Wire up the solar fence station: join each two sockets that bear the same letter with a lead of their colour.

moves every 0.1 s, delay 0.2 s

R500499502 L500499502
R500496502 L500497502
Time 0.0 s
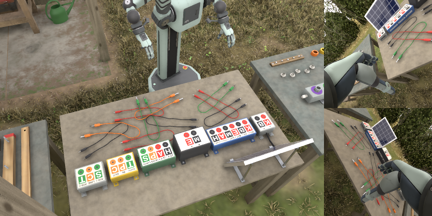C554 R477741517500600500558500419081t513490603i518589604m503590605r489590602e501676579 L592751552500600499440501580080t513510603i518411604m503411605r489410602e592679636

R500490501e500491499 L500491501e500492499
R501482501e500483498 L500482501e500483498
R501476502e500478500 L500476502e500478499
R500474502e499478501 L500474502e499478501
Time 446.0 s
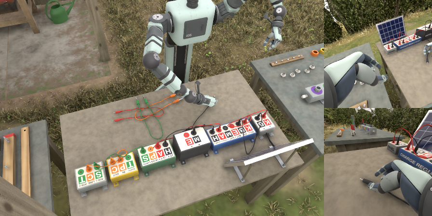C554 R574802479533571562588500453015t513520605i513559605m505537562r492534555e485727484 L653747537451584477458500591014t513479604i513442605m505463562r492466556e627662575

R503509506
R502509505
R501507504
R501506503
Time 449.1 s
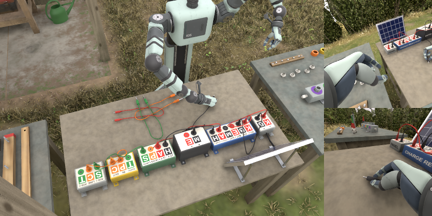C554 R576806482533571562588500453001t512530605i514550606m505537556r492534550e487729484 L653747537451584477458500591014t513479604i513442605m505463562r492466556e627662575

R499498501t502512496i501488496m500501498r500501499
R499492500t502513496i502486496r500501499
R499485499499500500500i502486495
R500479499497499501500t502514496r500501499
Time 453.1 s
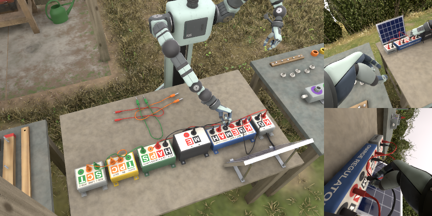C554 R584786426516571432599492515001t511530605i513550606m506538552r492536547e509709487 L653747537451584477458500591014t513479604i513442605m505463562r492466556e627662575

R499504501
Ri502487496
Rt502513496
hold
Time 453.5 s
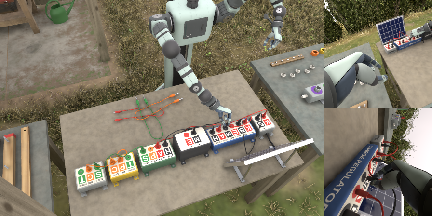C554 R584787426516571432599492515001t511530605i513550606m506538552r492536547e509710487 L653747537451584477458500591014t513479604i513442605m505463562r492466556e627662575

hold
R498501500500500498500
R497502501499500496500
R497503501500500495500i503485494
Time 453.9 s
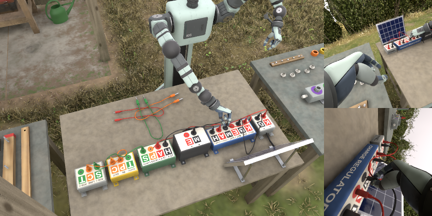C554 R584787426517571432598491515001t511530605i513550606m506538552r492536547e509711487 L653747537451584477458500591014t513479604i513442605m505463562r492466556e627662575

Rt503516494i503483493
R498503501500500497500t503518493i503481492
R498503501500500497500t504520492i504480491
R498504501501500498500t505522491i503477490
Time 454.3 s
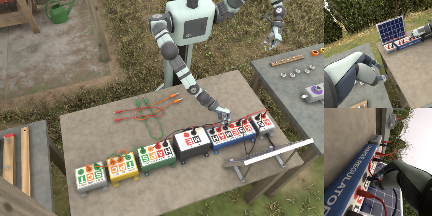C554 R584788426521570431598485515000t510530605i515549606m506538552r492536547e507713486 L653747537451584477458500591014t513479604i513442605m505463562r492466556e627662575

R497504500501500498500t505523490i502475488
Ri505476489
R498500500
R499499500
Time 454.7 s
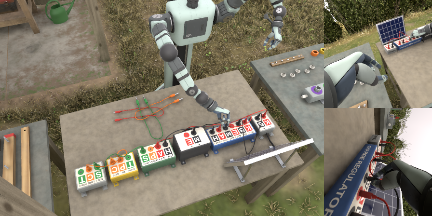C554 R584789426523570432597482515000t509531604i513549606m506538552r492536547e506714486 L653747537451584477458500591014t513479604i513442605m505463562r492466556e627662575

hold
hold
hold
R498499501t505521491i504478490m500500501
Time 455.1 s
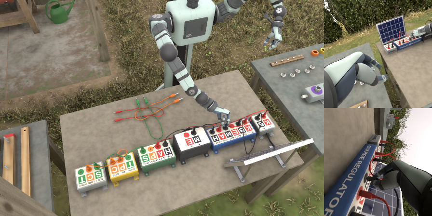C554 R584789426523570432597482515000t510531604i513549606m506538552r492536547e506714486 L653747537451584477458500591014t513479604i513442605m505463562r492466556e627662575

R498498501t504510496i502488495m500500502r500499503
Rt503498500i500501499m500498506r500498507
R499498500500500501500t502493500i499505499m500499509
R500496500499500505500t502493500i499505499r500499505
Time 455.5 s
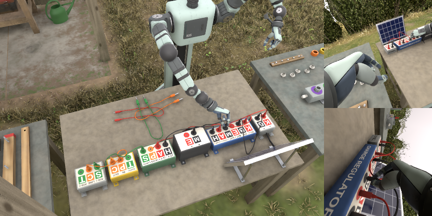C554 R584789426523570432597483515001t511530604i513550606m506537555r492535550e506714486 L653747537451584477458500591014t513479604i513442605m505463562r492466556e627662575

R500495500498500510500i499504500
R500494501498500513500i500502500
R500494501498500513500t500500501i500500501
R500494500497500513500t500501500i500499500
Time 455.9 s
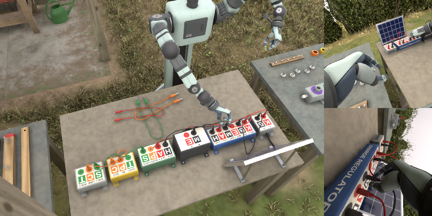C554 R584787426514571431599495515010t513523604i512556605m506537562r492534555e510709488 L653747537451584477458500591014t513479604i513442605m505463562r492466556e627662575

R500494499497500513500t500501500
R500494499498500513500
R500495500498500513500
R500497501499500508500
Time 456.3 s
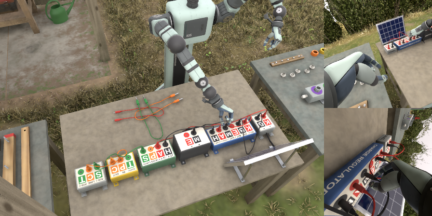C554 R584785425500570428598515515009t513524605i513555605m506537562r492534555e518704492 L653747537451584477458500591014t513479604i513442605m505463562r492466556e627662575

R499498501
hold
hold
R499499501
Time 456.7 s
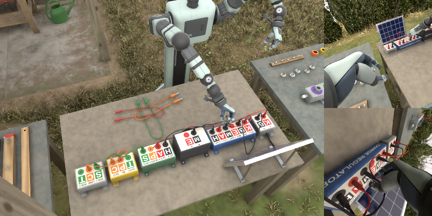C554 R584784425495569428596522515009t513524605i513555605m506537562r492534555e520703493 L653747537451584477458500591014t513479604i513442605m505463562r492466556e627662575

hold
hold
R500500502
hold
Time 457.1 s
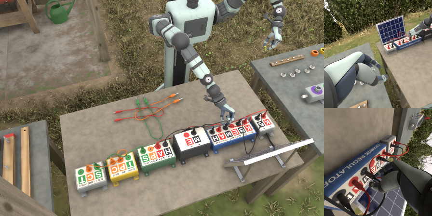C554 R584784425495569428596522515009t513524605i513555605m506537562r492534555e520703493 L653747537451584477458500591014t513479604i513442605m505463562r492466556e627662575

hold
hold
R499498499t500504500i500497500
R500498499t500505500i501495500
R500499499t500505500
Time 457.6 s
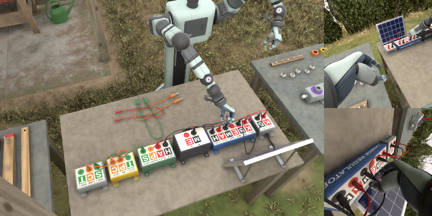C554 R584784425495569428596522515008t513525605i513554605m506537562r492534555e521703493 L653747537451584477458500591014t513479604i513442605m505463562r492466556e627662575

Rt500505500i501495500
Rt500505500i500495500
Rt500505500i500495500
hold
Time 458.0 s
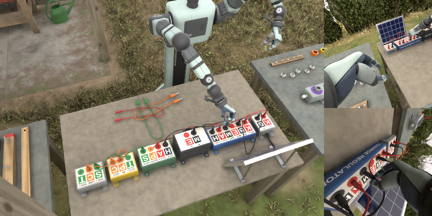C554 R585784425495569428596522515000t513531605i514549606m506537562r492534555e521703493 L653747537451584477458500591014t513479604i513442605m505463562r492466556e627662575

Rt500505498i501495498
Rt501512496i502488496m500500498r500500498
R499500501t501515494i502485494m500500497
R498503501i503485495r500500497
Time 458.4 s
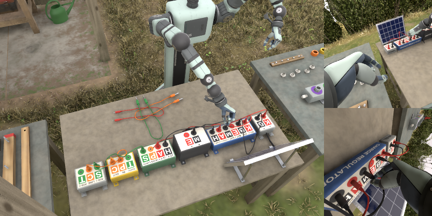C554 R585784425495569428596522515000t513533605i513547606m506537562r492534555e521703493 L653747537451584477458500591014t513479604i513442605m505463562r492466556e627662575

R497508502m500500497
R496511502t501510496i502488495r500500498
R495515502t501512496i501487495m500500497r500500498e498511496
R494518503t502513495i502487494r500500498
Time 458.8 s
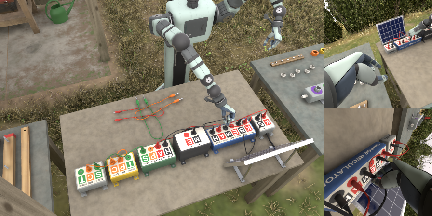C554 R585784424496568427597521514000t513535604i515544605m506537558r492534552e521704493 L653747537451584477458500591014t513479604i513442605m505463562r492466556e627662575

R494520503t503516494i503486494m500500497r500500498
R493525505i500486493r500500498
R491528507i499492496m500500498r500501498
R491525506m500501498
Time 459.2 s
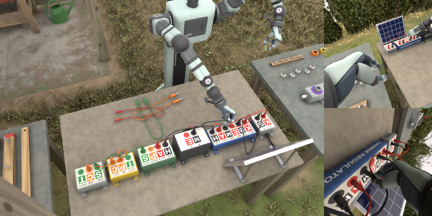C554 R585786423496567426597520514000t508536603i516536602m506537555r492534550e520706492 L653747537451584477458500591014t513479604i513442605m505463562r492466556e628662574

R492522507r500501499
R494516508
R496508509r500501499
R498502510
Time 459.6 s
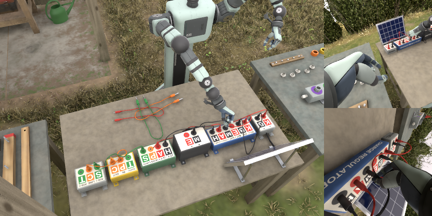C554 R584787423496568426597520513000t507541601i515537603m506538553r492535548e520707492 L653747537451584477458500591014t513479604i513442605m505463562r492466556e628662574

R500497509
R500496508i502491495r499501499
hold
hold
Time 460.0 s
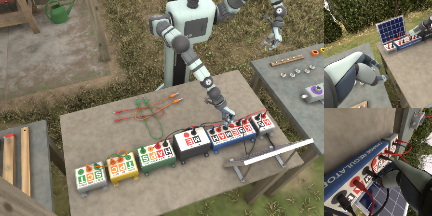C554 R584786423495569428597522514000t507542601i515538603m506538553r492536547e521705492 L653747536451584477458500591014t513479604i513442605m505463562r492466556e627662575

R501498504i502491496
R502500500t507502499i501496498m500499502r500499502
R501500501t506491502i499508501m500500505r501498505
Rt506483503i498516502m500499509r500499506
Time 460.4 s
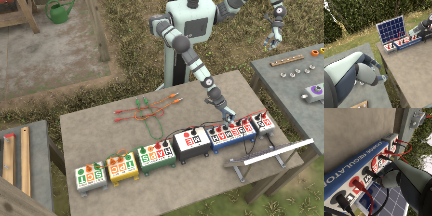C554 R585786423495569428597522514000t507542601i515538603m506538553r491536547e521706492 L653747537451584477458500591014t513479604i513442605m505463562r492466556e627661575

R501498506t506482503i497518503r500499507
R502495510i497518504m499500507
Rt502494501
Ri500502500m500500501
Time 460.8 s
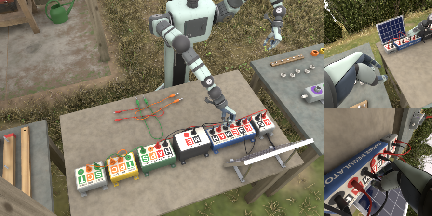C554 R586785424495569428596522515008t512525604i513554605m505537562r491534555e522705493 L653747537451584477458500591014t513479604i513442605m505463562r492466556e628661575

R498499501i500499500m500500499
hold
hold
hold
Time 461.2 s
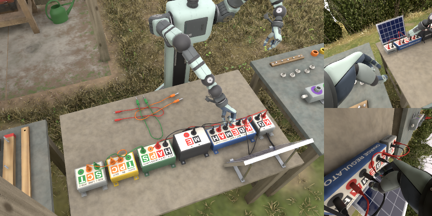C554 R586785425495569428596522515010t513523604i513555605m505537563r491534555e522705493 L653747537451584477458500591014t513479604i513442605m505463562r492466556e627661575

hold
R499499500
hold
R498499500
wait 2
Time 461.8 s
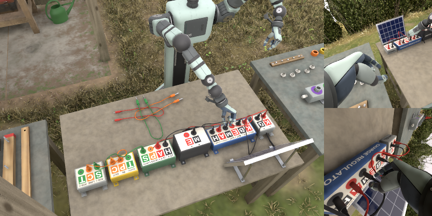C554 R586785425495569428596522515010t513523604i513555605m505537563r491534555e522705493 L653747537451584477458500591014t513479604i513442605m505463562r492466556e628661575

hold
R497500503
R495500505
R496500504
hold
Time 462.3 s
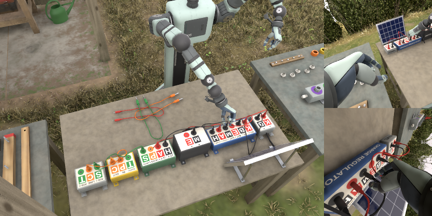C554 R585785425495569428597522515010t513523604i513555605m505537563r491534555e521704493 L653747537451584477458500591014t513479604i513442605m505463562r492466556e628661575

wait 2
R499498501t500502500i500498500
R499497501t500505500i501495500
R499497501i501495500
Rt500505500i501494500
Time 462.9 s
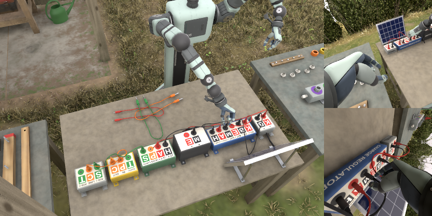C554 R585785426495569428596522515008t513524604i513554605m505537563r491534555e521703493 L653747537451584477458500591014t513479604i513442605m505463562r492466556e628661575

Rt500504500i500495500
R499499501t499504500i500494500
Rt500505500i501494499
Rt500504499i501495498
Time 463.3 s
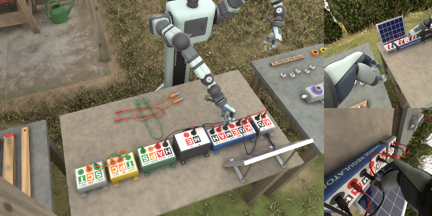C554 R585784426495569428596522515000t513529605i513548606m505537563r491534555e521703493 L653747537451584477458500591014t513479604i513442605m505463562r492466556e628661575

Rt501512496i502487495m500500498r500500498
R498500500t502519493i503481492m500500497
R497503500t502519493i504480492r500500498
R496508500m500500497r500500498
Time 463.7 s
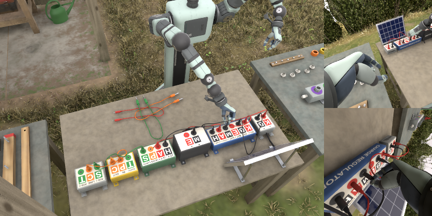C554 R585784426495569428596522515000t513531605i514546606m505537562r491534554e521703493 L653747537451584477458500591014t513479604i513442605m505463562r492466556e628661575

R495511501r500500498
R494515501m500500497r500500498
R493518501r500500498
R493519500
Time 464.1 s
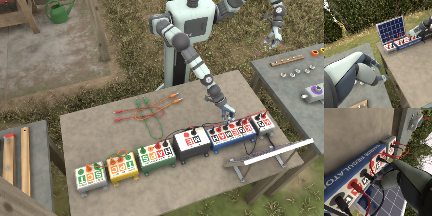C554 R585785426496568427597521514000t512531605i514545606m505537558r491534552e521705493 L653747537451584477458501591014t513479604i513442605m505463562r492466556e628661574

R492522500m500500498r500500498
R491525499
R489525499m500500498r500501498
R489524499
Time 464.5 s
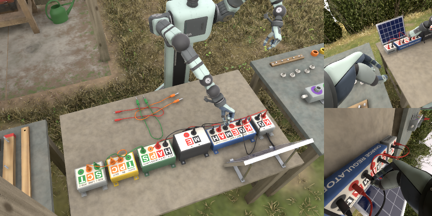C554 R585786426497567426597520514000t511530605i514545606m505537556r491534550e521706492 L653747538451584477458501591014t513479604i513442605m505463562r492466556e628662574

R491518498m500500498r500501498
R493511498e499504499
R496504498
R497499498
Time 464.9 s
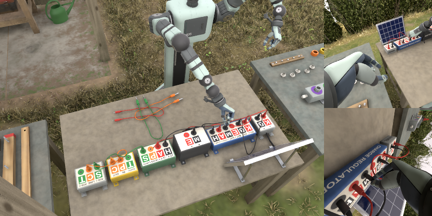C554 R585786426497568426597520515000t511531605i514545606m505537554r491535548e520706492 L653747538451584477458501591014t513479604i513442605m505463562r492466556e627662574

R497498499
hold
hold
hold
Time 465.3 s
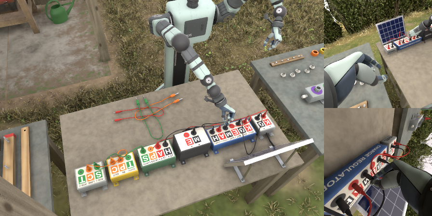C554 R585786426496569428597521515000t512531605i514545606m505537553r491535547e521704493 L653747536451584477458500591014t513479604i513442605m505463562r492466556e627662574

Rm500501499r500501500
Rt501512495i502488495m500500501r500500501
Rt500500499i500502499m500500504r500499504
Rt500491499i499511499m500500506r500498508
Rt500489499i499512499m500500504
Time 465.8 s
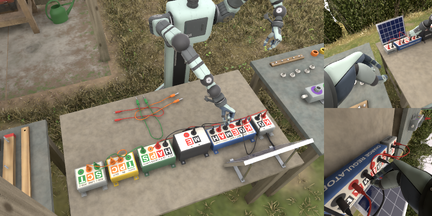C554 R585786426496569428597522515000t512531605i514546606m505537554r491536548e521704493 L653747537451584477458500591014t513479604i513442605m505463562r492466556e627662575

Rt500490500i499512499m500500502
Rt500496500i500506500m500500502
R500499501i500501501
Rm500500502
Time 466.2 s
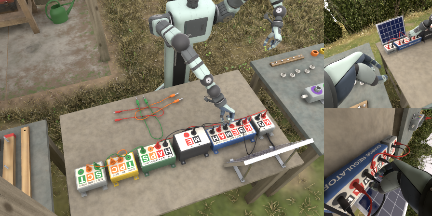C554 R584786426495569428597522515015t512521604i513558605m505537559r491534555e521704493 L653747537451584477458500591014t513479604i513442605m505463562r492466556e627662575

Rm500500502
R499498502
R498492507
R498485514m500500501
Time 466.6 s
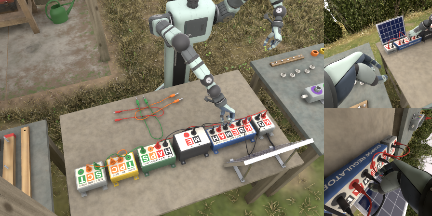C554 R585786426495569428596522515014t513521604i513558606m505537561r491534555e521704493 L653747537451584477458500591014t513479604i513442605m505463562r492466556e627662575

R496481520502503500500
R495481523505507500500
R495484520509510500500
R496489516511513500500
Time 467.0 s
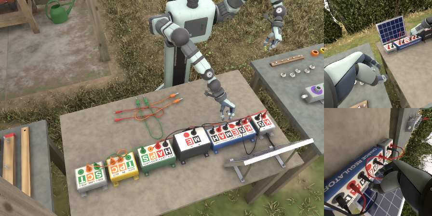C554 R584779433492572431597521511014t513521604i513558606m505537562r491534555e519695496 L653747537451584477458500591014t513479604i513442605m505463562r492466556e627662575

R495492514512514499500
R495493515512514498500
R494493515512514498500
R494493515512514498500
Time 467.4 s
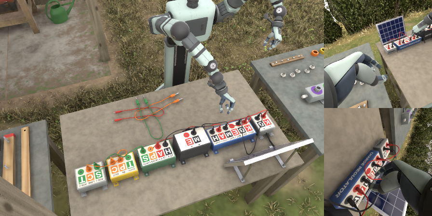C554 R582775441482583447598519495014t513521604i513558606m505537562r491534555e519690498 L653747537451584477458500591014t513479604i513442605m505463562r492466556e627662575

R493494515511514497500
R493495515511514496500e491499497
R493496515512514496500
R492496515512514495500
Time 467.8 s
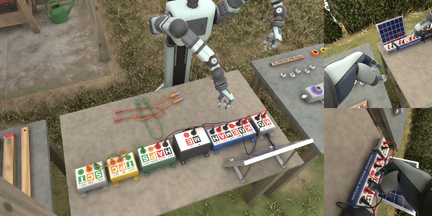C554 R580773448477591466596516478014t513521604i513558606m505537562r491534555e516688499 L653747537451584477458500591014t513479604i513442605m505463562r492466556e627662575

R492496515511514495500
R492496515510514494500
R491497515510514493500
R491498516510513493500
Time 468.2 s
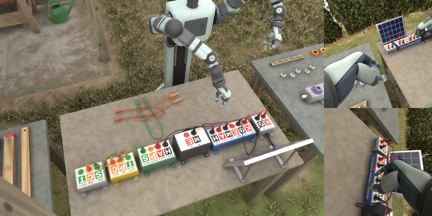C554 R577772454479597487591514460014t513521604i513558606m505537562r491534555e510687497 L653747537451584477458500591014t513479604i513442605m505463562r492466556e627662575

R490499516510513493500
R490499516510514492500
R490499516510514491500
R490500516509513491500
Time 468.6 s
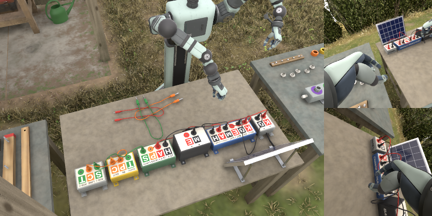C554 R574772462490599505582511444014t513521604i513558606m505537562r491534555e502686496 L653747537451584477458500591014t513479604i513442605m505463562r492466556e627662575

R490500517509513491500
R490500517509513491500
R490501516508513490500
R489501517507513489500
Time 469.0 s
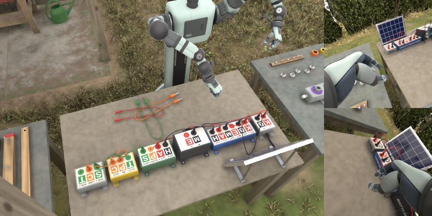C554 R570772469506598519571509430014t513521604i513558606m505537562r491534555e492687494 L653747537451584477458500591014t513479604i513442605m505463562r492466556e627662575

R489501517507513489500e473511496
R489501517506513489500
R489503517506513489500
R489503518506513488500
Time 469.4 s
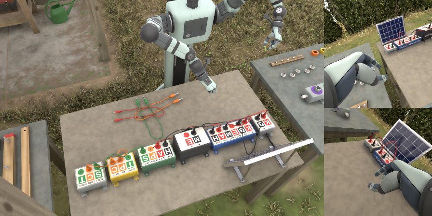C554 R567773476527593525558505418014t513521604i513558606m505537562r491534555e480691493 L653747537451584477458500591014t513479604i513442605m505463562r492466556e628662575

R489503518505513488500
R489503518504513487500
R489503518504513487500
R489503518503513487500
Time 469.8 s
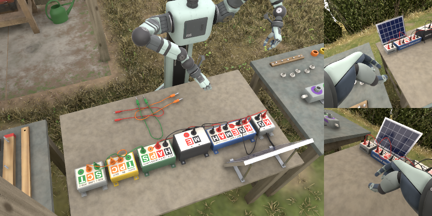C554 R563774483548584524542503409014t513521604i513558606m505537562r491534555e471697493 L653747537451584477458500591014t513479604i513442605m505463562r492466556e628662575

R489504518503513487500
R490504517502512488500
R493502510501508492500
R497500504
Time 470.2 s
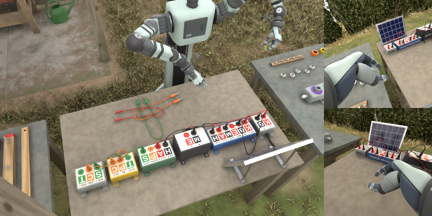C554 R560776491567573517524500403014t513521604i513558606m505537562r491534555e463707492 L653747537451584477458500591014t513479604i513442605m505463562r492466556e628662575

hold
hold
hold
hold
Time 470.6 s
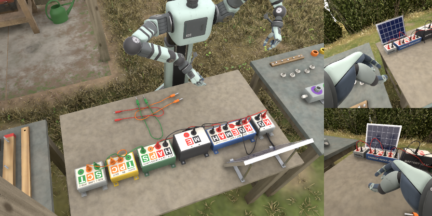C554 R559776491569571515521500402014t513521604i513558606m505537562r491534555e461709492 L653747537451584477458500591014t513479604i513442605m505463562r492466556e628662574

B500497501
B499489506
B497478512
B496466518
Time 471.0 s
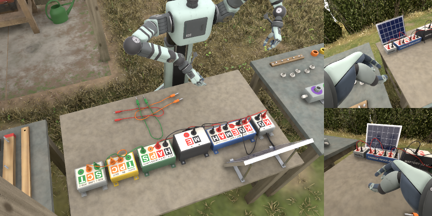C554 R559776491569571515522500402014t513521604i513558606m505537562r491534555e460709491 L652748537451584477458500591014t513479604i513442605m505463562r492466556e626662575

B495456523
B494448528
B493441532
B494437534
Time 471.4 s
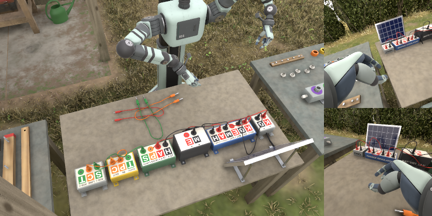C554 R547776489568571520529500404014t513521604i513558606m505537562r491534555e449709483 L637747541453584474452500588014t513479604i513442605m505463562r492466556e609661577

B494435535
B494436535
B493439533
B494444530
